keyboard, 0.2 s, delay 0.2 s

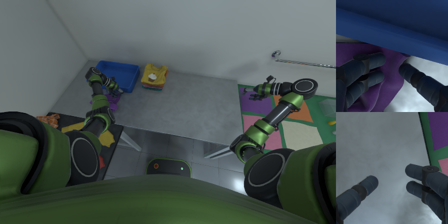R 494 583 424, -7 92 39, 92 21 -32, 32, tips 0 -25 146, 12 24 146, -12 24 147. L -405 765 560, -1 100 4, 100 1 0, 16, tips 0 17 145, 12 -16 146, -12 -16 146. Base. Head 5 62. Camera 784, 0 88 47, 100 0 0

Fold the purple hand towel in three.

L> a1 r1 w1 x13 thumb 0 -3 0 index 0 2 0 middle 0 2 0
